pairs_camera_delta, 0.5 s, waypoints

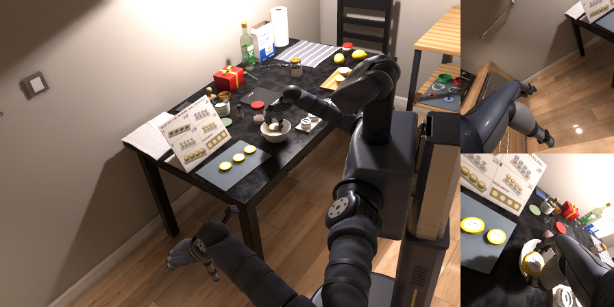R 199 -122 1763, 14 78 62, -58 -44 68, 48, tips 15 16 124, 24 79 125, 6 78 125, -10 42 56, -22 41 51. L -87 297 1026, 15 77 61, 84 23 -49, 96, tips 15 12 123, 21 -106 124, 4 -106 125, -13 -107 122, -28 -104 102. Base. Camera 1875, -15 -78 -61

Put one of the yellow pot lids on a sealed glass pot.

R: position x=+103 y=-46 z=+48 rotation rx=+0.9 ry=+4.1 rz=+2.6 grip=-15 thumb thumb_x=+1 thumb_y=+23 thumb_z=-4 index index_x=-1 index_y=-14 index_z=-2 middle middle_x=+0 middle_y=-11 middle_z=-2 ring ring_x=+0 ring_y=+0 ring_z=+0 little little_x=+0 little_y=+0 little_z=+0 | L: position x=+0 y=+0 z=+0 | base forward=+0 left=+0 turn_left=+0.0
